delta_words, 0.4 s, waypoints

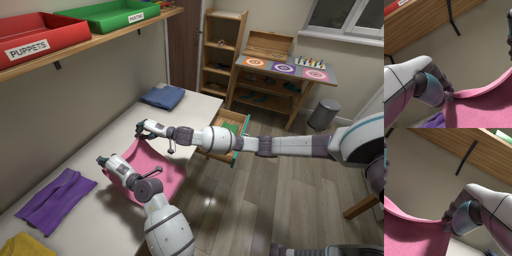R -250 676 661, -73 66 19, -60 -75 28, 0, tips 22 45 155, 31 62 155, 7 64 155. L -334 678 466, -63 66 40, 61 74 -27, 4, tips 21 -49 154, 31 -66 156, 6 -79 151. Base. Camera 1649, 3 68 73, 100 -4 0

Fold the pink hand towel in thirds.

R left 44 down 43 away 19 tipnear 1 tipright 3 open 1t504542481i497474488m500487493 L left 44 down 42 away 20 tipnear 1 tipright 3 close 4t505462482i496531485m500500500 B500500500
